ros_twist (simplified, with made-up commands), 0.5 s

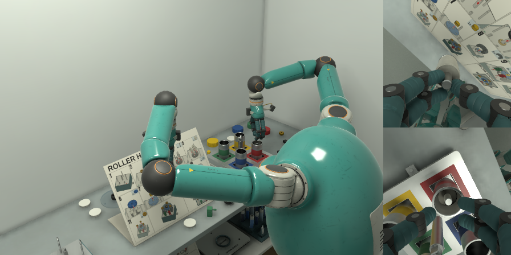R 378 -275 162, -7 2 -100, -79 60 7, 25, tips 0 -22 145, 12 21 147, -12 21 146. L 421 249 267, 1 1 -100, 52 -85 0, 3, tips 0 11 145, 12 -11 147, -12 -6 145. Base. Camera -336 1043 979, 56 -69 -46, -78 -62 -4

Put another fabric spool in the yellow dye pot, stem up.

right_twist: {linear: {x: -0.067, y: -0.212, z: 0.033}, angular: {x: -0.07, y: -0.01, z: -1.16}}
right_gripper: {position: 0.025}
right_thumb: {thumb_x: 0.000, thumb_y: 0.000, thumb_z: 0.000}
right_index: {index_x: 0.000, index_y: 0.000, index_z: 0.000}
right_middle: {middle_x: 0.000, middle_y: 0.000, middle_z: 0.000}
left_twist: {linear: {x: 0.000, y: 0.000, z: 0.000}, angular: {x: 0.00, y: 0.00, z: 0.00}}
left_gripper: {position: 0.000}
left_thumb: {thumb_x: 0.000, thumb_y: 0.000, thumb_z: 0.000}
left_index: {index_x: 0.000, index_y: 0.000, index_z: 0.000}
left_middle: {middle_x: 0.000, middle_y: 0.000, middle_z: 0.000}
cmd_vel: {linear: {x: 0.000, y: 0.000}, angular: {z: 0.000}}
